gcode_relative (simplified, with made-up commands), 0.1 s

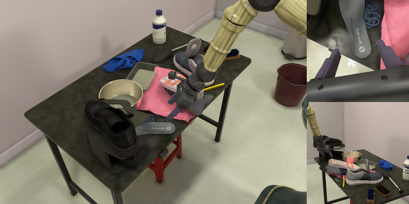R 612 217 124, 43 30 -85, 57 -82 0, 73. Camera 151 857 916, 47 -55 -69, -77 -63 -3

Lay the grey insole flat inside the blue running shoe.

G91 G1 X0.9 Y0.7 Z-2.8
